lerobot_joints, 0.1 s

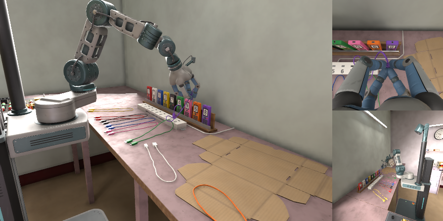R joints -35 84 20 103 -27 32 106, 604 -165 181, 52 0 -85, -61 -71 -37, 5, tips 0 -15 155, 17 0 157, 0 9 153, -8 0 152. Torso joints 580. Base. Camera -41 -921 416, 54 79 -30, 83 -56 1
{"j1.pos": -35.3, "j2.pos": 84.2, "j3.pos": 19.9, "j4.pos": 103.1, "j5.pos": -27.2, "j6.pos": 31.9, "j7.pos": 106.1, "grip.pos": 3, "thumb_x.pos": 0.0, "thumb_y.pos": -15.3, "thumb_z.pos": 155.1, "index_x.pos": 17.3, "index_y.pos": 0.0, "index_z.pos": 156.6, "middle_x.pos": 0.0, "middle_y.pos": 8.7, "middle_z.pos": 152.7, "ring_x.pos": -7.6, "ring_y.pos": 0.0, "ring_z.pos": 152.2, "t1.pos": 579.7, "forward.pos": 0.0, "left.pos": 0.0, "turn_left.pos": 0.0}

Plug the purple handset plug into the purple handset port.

{"j1.pos": -33.6, "j2.pos": 83.9, "j3.pos": 23.8, "j4.pos": 102.3, "j5.pos": -31.0, "j6.pos": 23.7, "j7.pos": 105.3, "grip.pos": 0, "thumb_x.pos": 0.0, "thumb_y.pos": 11.7, "thumb_z.pos": 137.1, "index_x.pos": -26.7, "index_y.pos": 1.0, "index_z.pos": 118.6, "middle_x.pos": 0.0, "middle_y.pos": -25.2, "middle_z.pos": 122.9, "ring_x.pos": 25.0, "ring_y.pos": 0.0, "ring_z.pos": 122.4, "t1.pos": 579.8, "forward.pos": 0.0, "left.pos": 0.0, "turn_left.pos": 0.0}
